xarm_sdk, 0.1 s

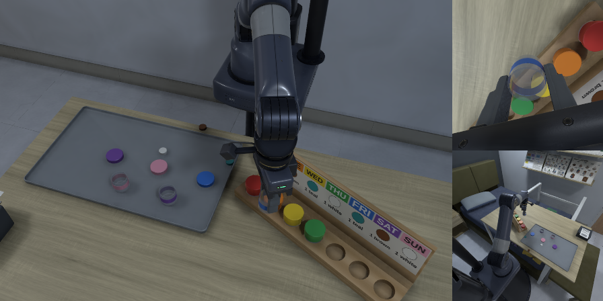R 589 195 142, 1 0 -100, -84 -54 0, 40. Base. Camera 1118 302 871, -63 -24 -74, -34 94 -1
arm.set_servo_cartesian([588.5, 195.4, 141.7, -179.8, -0.4, -57.6])
arm.set_gripper_position(310)
base.move(0.0, 0.0, 0.0)

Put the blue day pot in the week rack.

arm.set_servo_cartesian([590.7, 252.0, 140.7, -179.6, -0.1, -57.6])
arm.set_gripper_position(273)
base.move(0.1, -0.2, 0.0)
